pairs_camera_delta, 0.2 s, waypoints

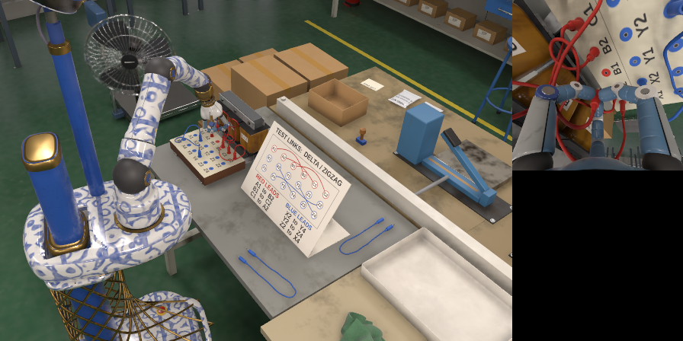R -156 -168 2100, 19 65 74, -89 -19 41, 8, tips 0 -13 132, 9 5 130, -11 6 132. Base. Camera 1359, 1 -76 -65

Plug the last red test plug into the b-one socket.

position x=+0 y=+14 z=+11 rotation rx=+0.3 ry=+0.0 rz=+0.0 grip=-8 thumb thumb_x=+0 thumb_y=+3 thumb_z=-2 index index_x=-1 index_y=-1 index_z=-1 middle middle_x=+4 middle_y=-2 middle_z=-2 | base forward=+0 left=+0 turn_left=+0.0
